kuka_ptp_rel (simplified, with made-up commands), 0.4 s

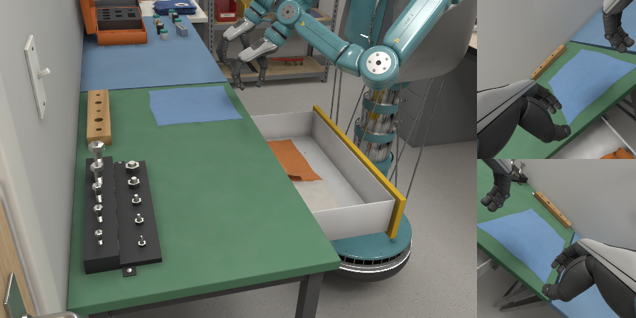R joints 36 21 -44 107 10 -88 46, 501 -116 918, 0 0 -100, 100 0 0, 36, tips 16 22 124, 21 72 126, 4 73 125. L joints 41 16 -51 103 10 -89 52, 502 72 918, 0 0 -100, -100 0 0, 36, tips 15 -22 124, 21 -72 125, 4 -73 125. Torso joints 363. Base. Camera 873 1246 1430, -24 -81 -53, -96 26 4

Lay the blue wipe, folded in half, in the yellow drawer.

R: PTP_REL {A1 2.95, A2 -0.84, A3 -0.40, A4 -5.34, A5 1.47, A6 2.68, A7 -0.80}
L: PTP_REL {A1 2.27, A2 -1.53, A3 0.58, A4 -5.51, A5 0.98, A6 2.73, A7 -1.54}
L: GRIP(36.0)
